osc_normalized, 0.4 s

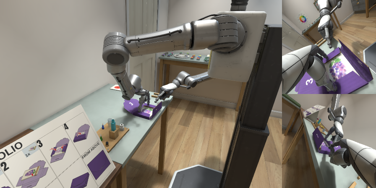R 407 -123 824, 24 28 -93, 58 72 37, 0, tips 27 86 102, 31 118 131, 5 43 70, -11 41 63. L 483 13 833, 0 -1 -100, 6 100 -1, 65, tips 10 4 134, 16 -108 135, 7 -47 80, -11 -43 72. Base. Camera 61 962 1398, 39 -82 -41, -90 -43 1

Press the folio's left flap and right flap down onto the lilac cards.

[-0.304, 0.023, 0.047, -0.016, 0.017, 0.165, 1.00, 0.000, 0.000, 0.000, 0.000, 0.000, 0.000, 0.000, 0.000, 0.000, 0.000, 0.000, 0.000, 0.001, -0.003, 0.001, 0.000, 0.000, 0.000, -0.26, 0.000, 0.000, 0.000, 0.003, 0.007, 0.004, 0.000, 0.000, 0.000, 0.000, 0.000, 0.000, 0.000, 0.000, 0.000]
